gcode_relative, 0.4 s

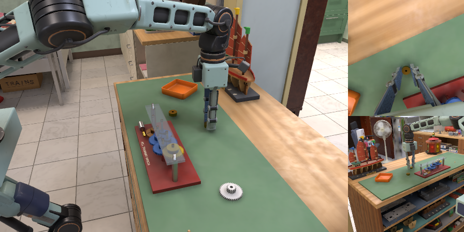R 649 -33 35, 0 0 -100, -15 -99 0, 27. Base. Camera 378 -682 465, 21 83 -51, 97 -26 -2

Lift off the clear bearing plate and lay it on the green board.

G91 G1 X0.2 Y0.9 Z1.5 A0.0 B0.0 C0.0 S42.3
